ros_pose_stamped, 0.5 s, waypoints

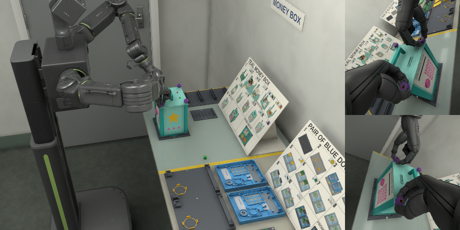R 413 -74 185, -2 -2 -100, 54 84 -3, 13, tips 12 28 104, 20 53 105, 5 53 105, -8 34 53, -18 33 48. L 411 66 186, -2 2 -100, -80 60 3, 13, tips 14 -27 104, 20 -52 105, 4 -53 105, -8 -34 53, -17 -33 48. Base. Camera 198 -1426 1092, 16 80 -58, 98 -21 -2
right_pose: {position: {x: 0.4130, y: -0.0741, z: 0.1851}, orientation: {x: -0.281, y: -0.960, z: 0.012, w: 0.004}}
right_gripper: {position: 0.0130}
right_thumb: {thumb_x: 0.0123, thumb_y: 0.0275, thumb_z: 0.1038}
right_index: {index_x: 0.0199, index_y: 0.0534, index_z: 0.1050}
right_middle: {middle_x: 0.0047, middle_y: 0.0528, middle_z: 0.1047}
right_ring: {ring_x: -0.0081, ring_y: 0.0335, ring_z: 0.0528}
right_little: {little_x: -0.0177, little_y: 0.0327, little_z: 0.0482}
left_pose: {position: {x: 0.4114, y: 0.0656, z: 0.1859}, orientation: {x: 0.447, y: -0.894, z: -0.013, w: 0.003}}
left_gripper: {position: 0.0125}
left_thumb: {thumb_x: 0.0141, thumb_y: -0.0274, thumb_z: 0.1041}
left_index: {index_x: 0.0204, index_y: -0.0517, index_z: 0.1050}
left_middle: {middle_x: 0.0045, middle_y: -0.0532, middle_z: 0.1051}
left_ring: {ring_x: -0.0082, ring_y: -0.0336, ring_z: 0.0527}
left_little: {little_x: -0.0174, little_y: -0.0330, little_z: 0.0479}
base: {forward: 0.0000, left: 0.0000, turn_left: 0.000}

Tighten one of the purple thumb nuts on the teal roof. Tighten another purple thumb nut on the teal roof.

right_pose: {position: {x: 0.4141, y: -0.0724, z: 0.1858}, orientation: {x: -0.673, y: -0.740, z: 0.005, w: 0.000}}
right_gripper: {position: 0.0002}
right_thumb: {thumb_x: 0.0140, thumb_y: 0.0388, thumb_z: 0.1001}
right_index: {index_x: 0.0185, index_y: 0.0469, index_z: 0.1031}
right_middle: {middle_x: 0.0046, middle_y: 0.0468, middle_z: 0.1022}
right_ring: {ring_x: -0.0081, ring_y: 0.0336, ring_z: 0.0496}
right_little: {little_x: -0.0174, little_y: 0.0329, little_z: 0.0454}
left_pose: {position: {x: 0.4138, y: 0.0661, z: 0.1871}, orientation: {x: -0.002, y: -1.000, z: -0.003, w: 0.001}}
left_gripper: {position: 0.0000}
left_thumb: {thumb_x: 0.0131, thumb_y: -0.0413, thumb_z: 0.1001}
left_index: {index_x: 0.0188, index_y: -0.0445, index_z: 0.1029}
left_middle: {middle_x: 0.0048, middle_y: -0.0452, middle_z: 0.1020}
left_ring: {ring_x: -0.0082, ring_y: -0.0335, ring_z: 0.0497}
left_little: {little_x: -0.0177, little_y: -0.0331, little_z: 0.0450}
base: {forward: 0.0000, left: -0.0001, turn_left: 0.000}
